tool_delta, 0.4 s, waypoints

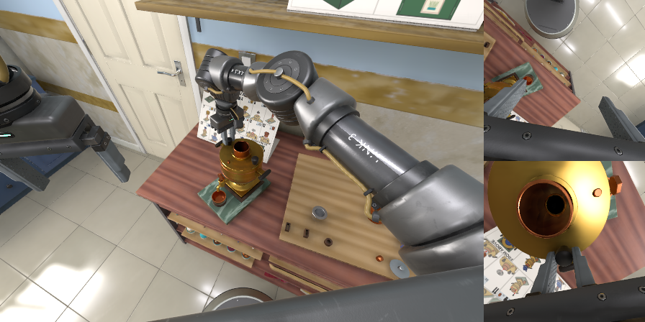R -49 499 525, 0 100 0, -75 0 -66, 24. L -242 237 167, 0 100 0, -99 0 -13, 110. Camera 1538, 0 77 64, 100 0 0

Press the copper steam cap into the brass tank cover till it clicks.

R501500494500500499512 L501500500
